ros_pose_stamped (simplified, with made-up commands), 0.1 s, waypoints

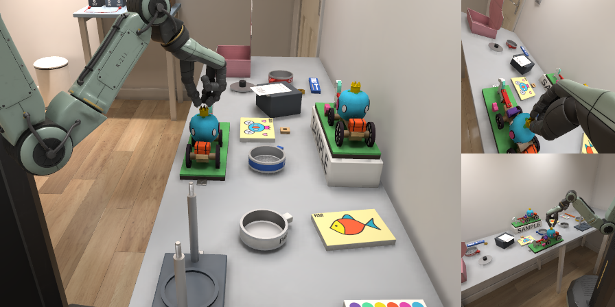R 148 469 173, 0 0 -100, 35 94 0, 5, tips 20 44 149, 31 66 151, 8 69 150, -13 49 80. Base. Camera 802 -231 558, -55 68 -49, 78 63 0
pose: {position: {x: 0.1484, y: 0.4692, z: 0.1731}, orientation: {x: -0.177, y: -0.984, z: -0.002, w: 0.001}}
gripper: {position: 0.0048}
thumb: {thumb_x: 0.0200, thumb_y: 0.0436, thumb_z: 0.1490}
index: {index_x: 0.0306, index_y: 0.0661, index_z: 0.1508}
middle: {middle_x: 0.0084, middle_y: 0.0689, middle_z: 0.1501}
ring: {ring_x: -0.0133, ring_y: 0.0486, ring_z: 0.0797}
base: {forward: 0.0000, left: 0.0000, turn_left: 0.000}

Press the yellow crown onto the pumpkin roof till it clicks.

pose: {position: {x: 0.1483, y: 0.4696, z: 0.1709}, orientation: {x: -0.177, y: -0.984, z: -0.009, w: 0.003}}
gripper: {position: 0.0000}
thumb: {thumb_x: 0.0203, thumb_y: 0.0555, thumb_z: 0.1461}
index: {index_x: 0.0297, index_y: 0.0582, index_z: 0.1490}
middle: {middle_x: 0.0074, middle_y: 0.0611, middle_z: 0.1482}
ring: {ring_x: -0.0133, ring_y: 0.0487, ring_z: 0.0793}
base: {forward: -0.0001, left: 0.0000, turn_left: -0.001}
